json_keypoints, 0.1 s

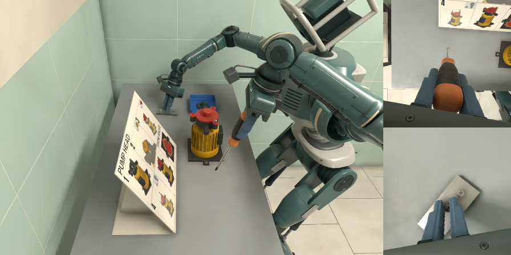R 495 -380 26, 34 26 -90, 59 -81 -1, 9. L 397 291 383, 26 -9 -96, -33 -94 0, 29. Base. Camera 644 824 808, -18 -78 -59, -98 20 3
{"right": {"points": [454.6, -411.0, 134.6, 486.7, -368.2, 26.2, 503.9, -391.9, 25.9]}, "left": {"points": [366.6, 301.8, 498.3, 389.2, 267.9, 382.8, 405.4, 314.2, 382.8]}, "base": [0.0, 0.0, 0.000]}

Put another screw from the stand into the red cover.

{"right": {"points": [454.5, -411.0, 138.6, 489.4, -372.0, 30.2, 501.2, -388.2, 30.0]}, "left": {"points": [366.5, 301.8, 498.5, 394.0, 281.6, 383.1, 400.6, 300.5, 383.1]}}
